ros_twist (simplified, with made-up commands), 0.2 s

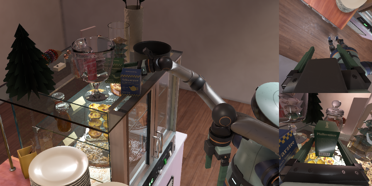R 560 -487 1489, 92 -32 -22, -33 -94 0, 80. L 382 232 1453, 0 0 -100, 0 -100 0, 80. Camera 785 921 2199, -20 -84 -51, -97 22 1

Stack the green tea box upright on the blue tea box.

right_twist: {linear: {x: 0.075, y: -0.029, z: -0.021}, angular: {x: 0.00, y: 0.00, z: -0.02}}
right_gripper: {position: 0.078}
left_twist: {linear: {x: 0.000, y: 0.000, z: 0.000}, angular: {x: 0.00, y: 0.00, z: 0.00}}
left_gripper: {position: 0.080}
